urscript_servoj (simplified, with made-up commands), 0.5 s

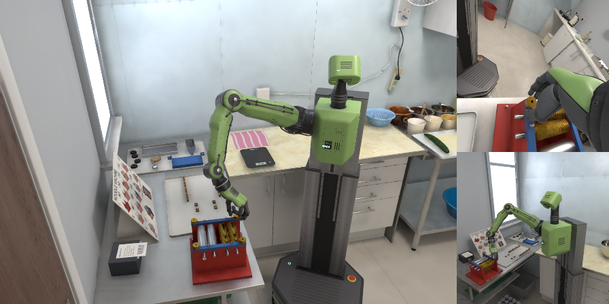R joints -49 135 96 43 58, 451 -323 1000, 3 -9 -100, 2 100 -8, 33, tips 14 23 124, 24 71 126, 6 70 125, -10 40 66. Torso joints 738. Base. Camera 1580 102 1973, -81 -32 -49, -35 94 -3
servoj([-0.8506, 2.3579, 1.6695, 0.7538, 1.0115])
rq_move(168)
set_thumb([0.014, 0.023, 0.124])
set_index([0.024, 0.071, 0.126])
set_middle([0.006, 0.070, 0.125])
set_ring([-0.010, 0.040, 0.066])
set_torso([0.738])
set_base([0.000, 0.000, 0.0000])

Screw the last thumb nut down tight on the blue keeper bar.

servoj([-0.9040, 2.4393, 1.5991, 0.8854, 0.8244])
rq_move(195)
set_thumb([0.015, 0.027, 0.125])
set_index([0.024, 0.064, 0.126])
set_middle([0.006, 0.065, 0.125])
set_ring([-0.010, 0.040, 0.065])
set_base([0.000, 0.000, -0.0004])
